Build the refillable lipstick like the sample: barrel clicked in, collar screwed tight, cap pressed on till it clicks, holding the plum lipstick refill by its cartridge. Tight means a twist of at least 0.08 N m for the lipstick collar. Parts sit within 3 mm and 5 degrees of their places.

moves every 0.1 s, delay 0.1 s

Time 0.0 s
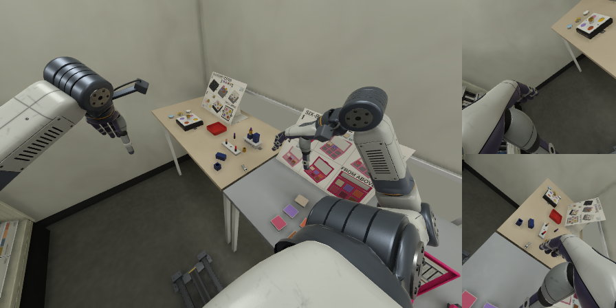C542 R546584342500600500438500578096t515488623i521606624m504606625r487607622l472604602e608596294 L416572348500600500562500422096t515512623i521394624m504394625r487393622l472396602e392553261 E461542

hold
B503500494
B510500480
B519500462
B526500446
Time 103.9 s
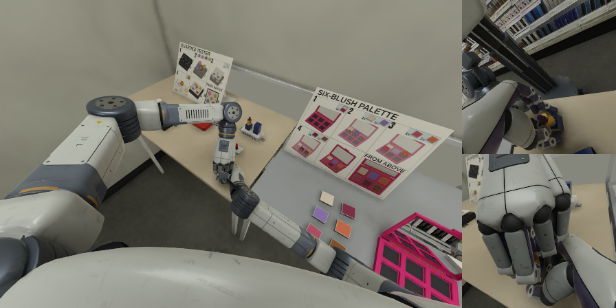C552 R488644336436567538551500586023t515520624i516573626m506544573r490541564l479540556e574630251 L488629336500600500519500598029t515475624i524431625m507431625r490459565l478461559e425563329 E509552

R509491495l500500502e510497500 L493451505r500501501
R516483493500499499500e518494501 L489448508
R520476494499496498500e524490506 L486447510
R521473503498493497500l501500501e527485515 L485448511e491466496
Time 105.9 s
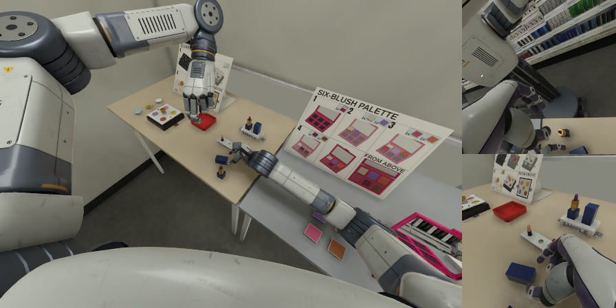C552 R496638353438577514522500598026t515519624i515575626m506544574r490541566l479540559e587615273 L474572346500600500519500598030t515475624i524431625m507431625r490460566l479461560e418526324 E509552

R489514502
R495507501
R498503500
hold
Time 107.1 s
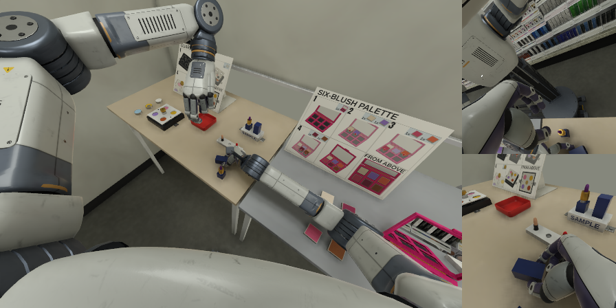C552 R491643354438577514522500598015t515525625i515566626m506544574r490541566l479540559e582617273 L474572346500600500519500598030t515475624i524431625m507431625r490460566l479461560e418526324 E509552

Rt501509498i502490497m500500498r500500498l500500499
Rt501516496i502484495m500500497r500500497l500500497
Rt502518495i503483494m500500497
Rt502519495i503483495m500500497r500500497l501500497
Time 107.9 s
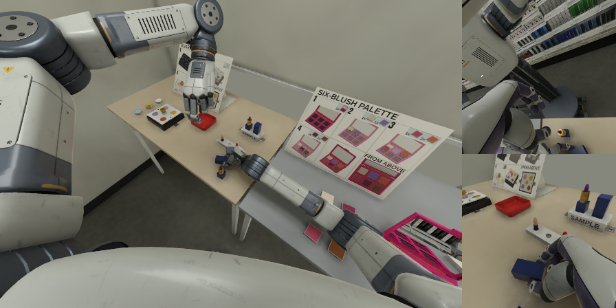C552 R491643354438577514522500598012t515527624i516564626m506544569r491540561l479540555e582617273 L474572346500600500519500598030t515475624i524431625m507431625r490460566l479461560e418526324 E509552

R500495500m500500497r499500497l500501498
R499483498
R499472496500498498500m500500497r500501498l500501498
R498471495499495494500
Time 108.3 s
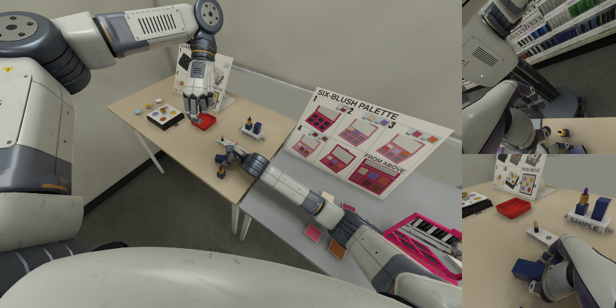C552 R491641354438577514522500597012t515527624i515564625m506544566r490540558l479540553e582617273 L474572346500600500519500598030t515475624i524431625m507431625r490460566l479461560e418526324 E509552

R498476495498492489500e504479524
R497482496498489486500m500501498r499501499l500501499
R497486497498487484500
R497488497499487483500
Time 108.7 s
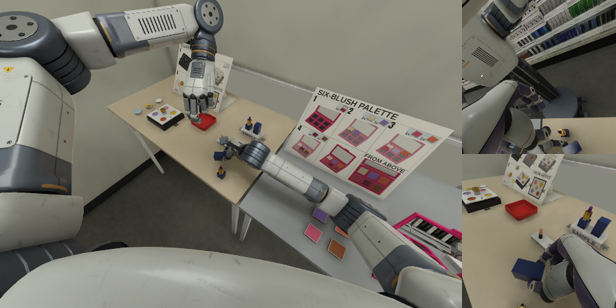C552 R491631352449586506511499599013t515527624i515564625m506545563r490542557l478541551e583610281 L474572346500600500519500598030t515475624i524431625m507431625r490460566l479461560e418526324 E509552

R497487496500488483500r500502499
R497488495500488484500
R496488495500487484500
R497489496501487483500
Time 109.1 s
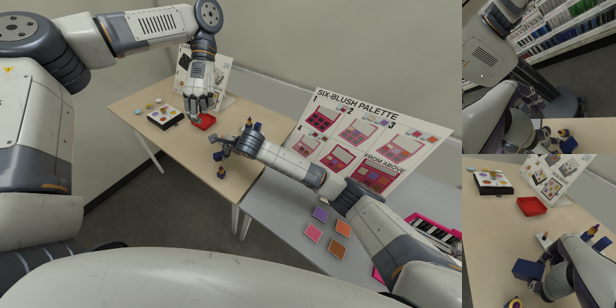C552 R490627350466594499496499600013t515527624i515564625m506545562r490543556l478542551e581602290 L474572346500600500519500598030t515475624i524431625m507431625r490460566l479461560e418526324 E509552

R496489495502488483500
R496489494503488484500
R496489494504488484500
R496489493505487484500e491478515
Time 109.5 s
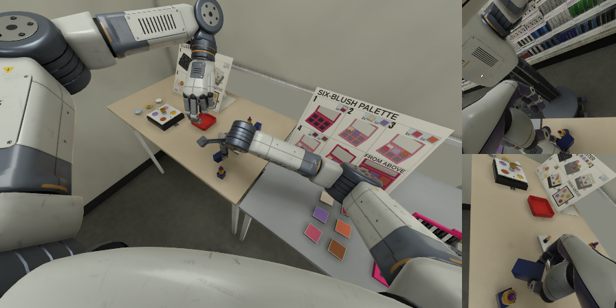C552 R490623348489599498479500598013t515527624i515564625m506545562r490543556l478542551e578594297 L474572346500600500519500598030t515475624i524431625m507431625r490460566l479461560e418526324 E509552

R496490493505487484500
R496490493505487485500
R497491493506488485500
R497491492507488485500
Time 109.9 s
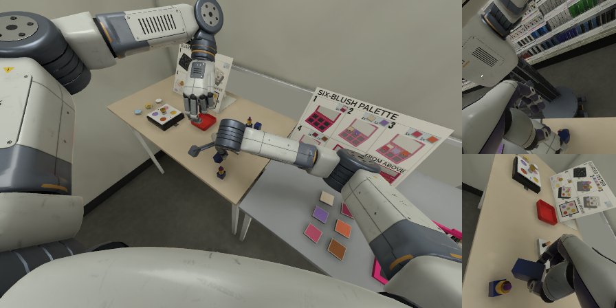C552 R489619345513599506460500592013t515527624i515564625m506545562r490543556l478542551e574586303 L474572346500600500519500598030t515475624i524431625m507431625r490460566l479461560e418526324 E509552

R497491491508488485500
R497491490508488486500
R497492490509488486500
R497493490509488487500
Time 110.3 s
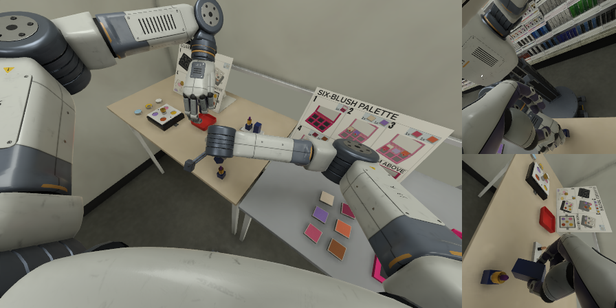C552 R489615342530593520446500584013t515527624i515564625m506545562r490543556l478542551e571580306 L474572346500600500519500598030t515475624i524431625m507431625r490460566l479461560e418526324 E509552

R497494490509488487500
R497493489510487488500
R498496488511487488500
R498499487512488488500e494488504
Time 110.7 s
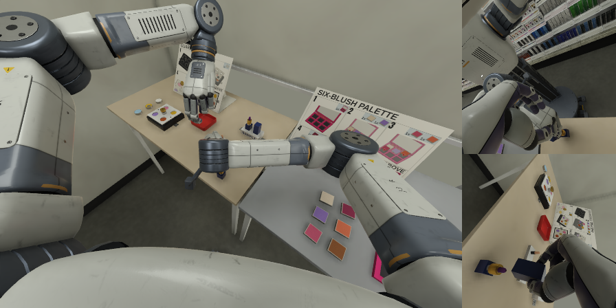C552 R488612339541583538432500573013t515527624i515564625m506545562r490543556l478542551e568575308 L474572346500600500519500598030t515475624i524431625m507431625r490460566l479461560e418526324 E509552

R498504488512488489500e495488504
R498507491512488490500
R499511494510490492500
R500513497507494495500
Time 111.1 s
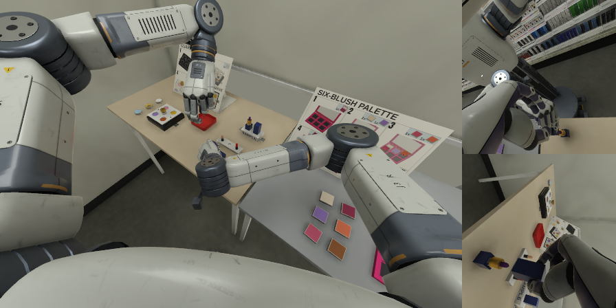C552 R487613336544570555422500563013t515527624i515564625m506545562r490543556l478542551e566570310 L474572346500600500519500598030t515475624i524431625m507431625r490460566l479461560e418526324 E509552

R500512499503497497500
R500507500
hold
hold
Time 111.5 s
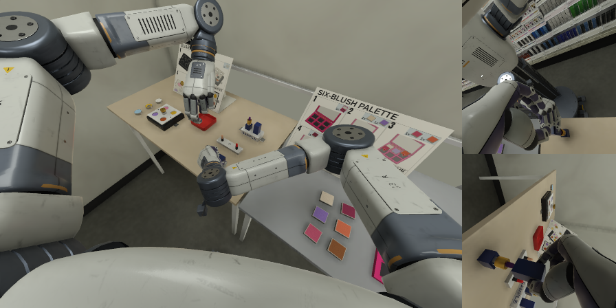C552 R487617335544564562418500558013t515527624i515564625m506545562r490543556l478542551e566571310 L474572346500600500519500598030t515475624i524431625m507431625r490460566l479461560e418526324 E509552

R499502500500496500500
R499505500501493500500
R499512501
R500518500500498500500
R499522500
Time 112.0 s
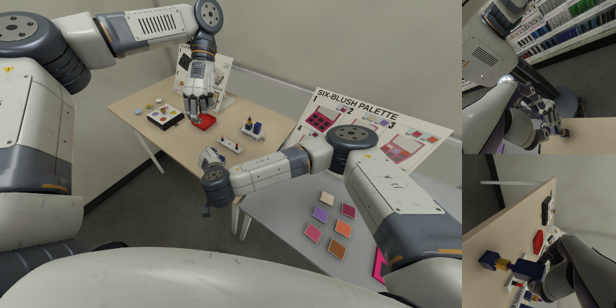C552 R487619335541564565415500553013t515527624i515564625m506545562r490543556l478542551e568572309 L474572346500600500519500598030t515475624i524431625m507431625r490460566l479461560e418526324 E509552

R499522500
R500518500e498507498
R500513500
R500507499t501518495i503483495
